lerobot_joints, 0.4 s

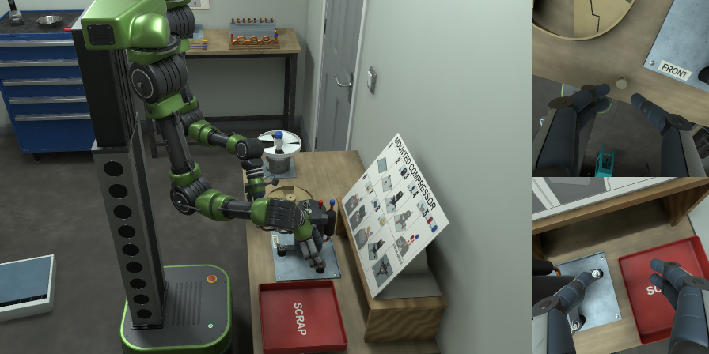R joints 40 7 105 50 -103 65, 521 -442 981, 49 -10 -87, -19 -98 0, 82, tips 0 -50 146, 12 48 147, -12 49 147. L joints -49 -1 102 19 -64 151, 352 -139 886, 1 -3 -100, 27 -96 3, 29, tips 0 23 146, 12 -22 146, -12 -22 147. Torso joints 711. Base. Camera 284 -1480 2017, 6 81 -59, 100 -7 1
{"right_j1.pos": 40.3, "right_j2.pos": 6.9, "right_j3.pos": 104.6, "right_j4.pos": 50.1, "right_j5.pos": -103.0, "right_j6.pos": 65.1, "right_grip.pos": 65, "right_thumb_x.pos": 0.0, "right_thumb_y.pos": -50.2, "right_thumb_z.pos": 145.6, "right_index_x.pos": 11.5, "right_index_y.pos": 48.3, "right_index_z.pos": 146.7, "right_middle_x.pos": -11.5, "right_middle_y.pos": 48.8, "right_middle_z.pos": 146.7, "left_j1.pos": -48.6, "left_j2.pos": -0.5, "left_j3.pos": 101.8, "left_j4.pos": 19.0, "left_j5.pos": -63.6, "left_j6.pos": 151.3, "left_grip.pos": 23, "left_thumb_x.pos": 0.0, "left_thumb_y.pos": 23.3, "left_thumb_z.pos": 145.6, "left_index_x.pos": 11.5, "left_index_y.pos": -22.4, "left_index_z.pos": 146.4, "left_middle_x.pos": -11.5, "left_middle_y.pos": -22.4, "left_middle_z.pos": 146.6, "t1.pos": 711.0, "forward.pos": 0.0, "left.pos": 0.0, "turn_left.pos": 0.0}

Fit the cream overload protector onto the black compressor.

{"right_j1.pos": 40.3, "right_j2.pos": 6.9, "right_j3.pos": 104.6, "right_j4.pos": 50.1, "right_j5.pos": -103.0, "right_j6.pos": 65.1, "right_grip.pos": 65, "right_thumb_x.pos": 0.0, "right_thumb_y.pos": -50.0, "right_thumb_z.pos": 145.6, "right_index_x.pos": 11.5, "right_index_y.pos": 48.7, "right_index_z.pos": 146.7, "right_middle_x.pos": -11.5, "right_middle_y.pos": 48.6, "right_middle_z.pos": 146.4, "left_j1.pos": -48.6, "left_j2.pos": -0.1, "left_j3.pos": 98.3, "left_j4.pos": 19.6, "left_j5.pos": -60.6, "left_j6.pos": 150.1, "left_grip.pos": 23, "left_thumb_x.pos": 0.0, "left_thumb_y.pos": 23.6, "left_thumb_z.pos": 145.7, "left_index_x.pos": 11.5, "left_index_y.pos": -23.0, "left_index_z.pos": 146.5, "left_middle_x.pos": -11.5, "left_middle_y.pos": -22.1, "left_middle_z.pos": 146.7, "t1.pos": 711.0, "forward.pos": -0.1, "left.pos": 0.0, "turn_left.pos": 0.0}
